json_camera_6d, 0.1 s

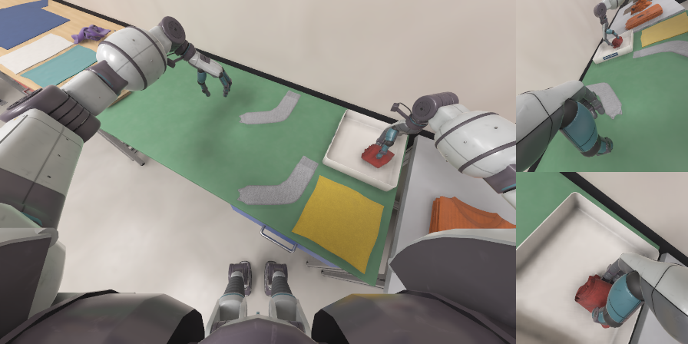R 542 -89 789, -28 81 52, 41 -39 83, 47, tips 21 25 153, 30 92 155, 6 92 155. L -191 -365 804, 0 46 89, -100 7 -3, 56, tips 21 -20 153, 30 -96 155, 6 -97 154. Base. Head 0 63. Camera 1514, 0 -45 -89
{"right": {"position": [0.542, -0.089, 0.789], "rotation": [-0.869, -0.442, 0.223, 0.409, -0.387, 0.826], "gripper": 0.047, "thumb": [0.021, 0.025, 0.153], "index": [0.030, 0.092, 0.155], "middle": [0.006, 0.092, 0.155]}, "left": {"position": [-0.191, -0.365, 0.804], "rotation": [0.078, 0.886, -0.456, -0.997, 0.070, -0.033], "gripper": 0.056, "thumb": [0.021, -0.020, 0.153], "index": [0.030, -0.096, 0.155], "middle": [0.006, -0.097, 0.154]}, "base": [0.000, 0.000, 0.000], "head": [0.001, 1.099]}

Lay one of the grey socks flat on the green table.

{"right": {"position": [0.544, -0.094, 0.786], "rotation": [-0.869, -0.442, 0.222, 0.414, -0.403, 0.816], "gripper": 0.052, "thumb": [0.021, 0.021, 0.153], "index": [0.030, 0.096, 0.155], "middle": [0.006, 0.096, 0.155]}, "left": {"position": [-0.191, -0.365, 0.804], "rotation": [0.078, 0.886, -0.457, -0.997, 0.070, -0.033], "gripper": 0.057, "thumb": [0.021, -0.019, 0.153], "index": [0.030, -0.096, 0.155], "middle": [0.006, -0.097, 0.154]}, "base": [0.000, 0.000, 0.000], "head": [0.001, 1.099]}
